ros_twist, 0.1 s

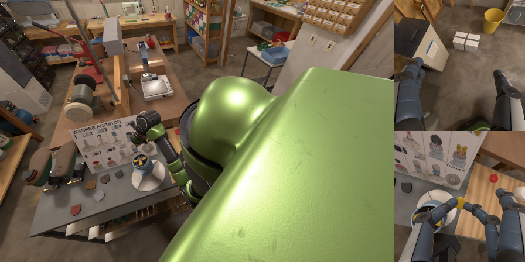R 513 -394 263, 32 -36 -87, -40 -89 22, 38, tips 0 -12 145, 12 74 147, -12 13 147. L 224 659 120, 24 63 -74, 83 -52 -18, 126, tips 0 75 145, 12 -74 147, -12 -74 147. Base. Head -66 50. Camera 64 -70 909, 26 -59 -76, -91 -41 0

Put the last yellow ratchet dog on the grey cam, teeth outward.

right_twist: {linear: {x: 0.021, y: 0.162, z: -0.036}, angular: {x: 0.00, y: 0.00, z: 0.08}}
right_gripper: {position: 0.023}
right_thumb: {thumb_x: 0.000, thumb_y: 0.000, thumb_z: 0.000}
right_index: {index_x: 0.000, index_y: 0.000, index_z: 0.000}
right_middle: {middle_x: 0.000, middle_y: 0.000, middle_z: 0.000}
left_twist: {linear: {x: 0.000, y: 0.000, z: 0.000}, angular: {x: 0.00, y: 0.00, z: 0.00}}
left_gripper: {position: 0.126}
left_thumb: {thumb_x: 0.000, thumb_y: 0.000, thumb_z: 0.000}
left_index: {index_x: 0.000, index_y: 0.000, index_z: 0.000}
left_middle: {middle_x: 0.000, middle_y: 0.000, middle_z: 0.000}
cmd_vel: {linear: {x: 0.000, y: 0.000}, angular: {z: 0.00}}
head: {pan: 0.00, tilt: 0.00}
